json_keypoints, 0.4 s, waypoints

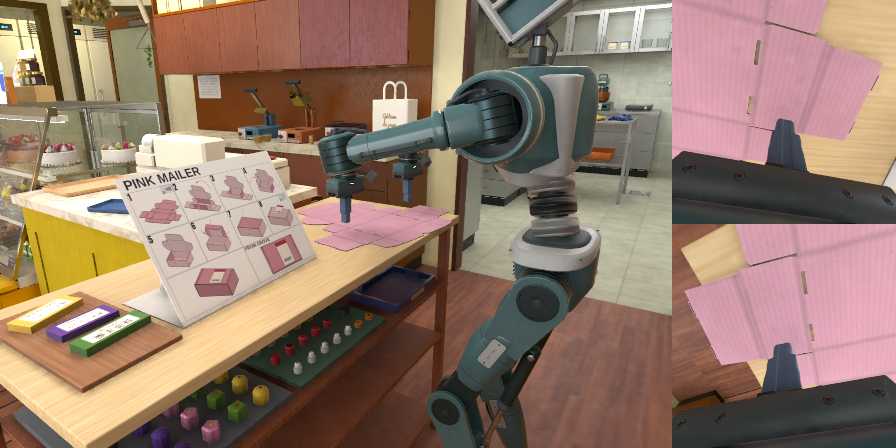R 447 -212 56, 0 0 -100, 14 99 0, 0. L 495 82 50, 0 0 -100, 14 99 0, 0. Base. Camera -247 1150 430, 56 -77 -29, -81 -58 -2
{"right": {"points": [447.3, -211.2, 176.0, 445.3, -221.6, 56.0, 448.1, -201.8, 56.0]}, "left": {"points": [494.6, 81.7, 170.0, 496.3, 91.6, 50.0, 493.4, 71.8, 50.0]}, "base": [0.0, 0.0, 0.000]}

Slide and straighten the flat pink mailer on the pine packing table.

{"right": {"points": [454.4, -218.8, 137.8, 452.4, -229.1, 17.8, 455.1, -209.3, 17.8]}, "left": {"points": [497.8, 78.6, 138.4, 499.5, 88.5, 18.4, 496.4, 68.7, 18.4]}, "base": [-0.2, 0.0, 0.000]}
